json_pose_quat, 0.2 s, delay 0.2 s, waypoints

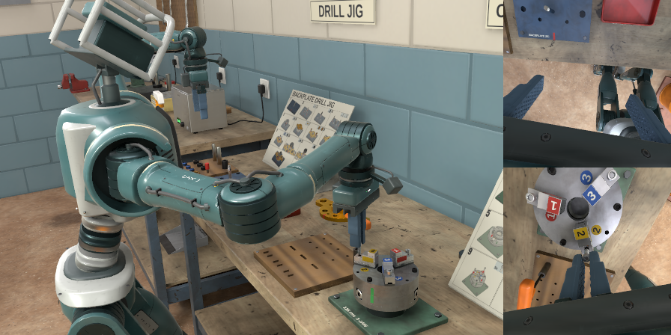R 463 -329 148, 1 0 -100, -77 -64 -1, 9. L 269 318 312, 0 0 -100, 0 -100 0, 110. Base. Camera 48 -1234 628, 22 93 -31, 97 -25 -7
{"right": {"position": [0.463, -0.329, 0.148], "rotation": [0.002, -0.904, 0.427, -0.002], "gripper": 0.009}, "left": {"position": [0.269, 0.318, 0.312], "rotation": [0.001, 1.000, 0.001, 0.001], "gripper": 0.110}, "base": [0.000, 0.000, 0.000]}

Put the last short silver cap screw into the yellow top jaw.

{"right": {"position": [0.463, -0.329, 0.142], "rotation": [-0.002, -0.905, 0.424, -0.001], "gripper": 0.000}}
